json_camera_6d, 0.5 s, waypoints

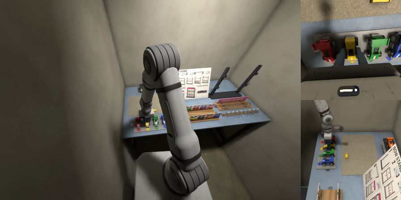R -29 168 818, 0 68 73, 99 -10 9, 32. Base. Head -3 48. Camera 1562, 0 -67 -74
{"arm": {"position": [-0.029, 0.168, 0.818], "rotation": [-0.131, -0.726, 0.675, 0.991, -0.097, 0.087], "gripper": 0.032}, "base": [0.000, 0.000, 0.000], "head": [-0.052, 0.831]}

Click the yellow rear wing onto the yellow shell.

{"arm": {"position": [-0.002, 0.107, 0.830], "rotation": [-0.121, -0.727, 0.676, 0.993, -0.091, 0.080], "gripper": 0.047}, "base": [0.000, 0.000, 0.000], "head": [-0.052, 0.831]}
